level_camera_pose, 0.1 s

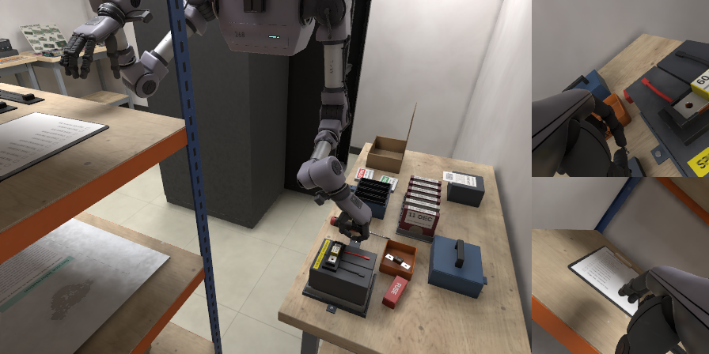R -407 213 833, -11 97 -23, -33 -26 -91, 96, tips 15 -12 123, 26 105 124, 5 106 125, -16 106 122, -40 102 103. L 260 673 754, 0 100 0, -88 0 47, 0, tips 15 -35 109, 21 -52 110, 5 -43 65, -12 -41 58, -27 -38 54. Base. Camera 755, 0 52 85, 100 0 0
R398553458489597477467474409096t500500500i500500500m500500500r500500500l500500500 L565668439500600500412500547000t500500500i500500500m500500500r500500500l500500500 B500500500

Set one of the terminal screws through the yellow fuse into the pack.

L558657429500600500404500529000t501492497i500507496m500500498r500499499l500499499
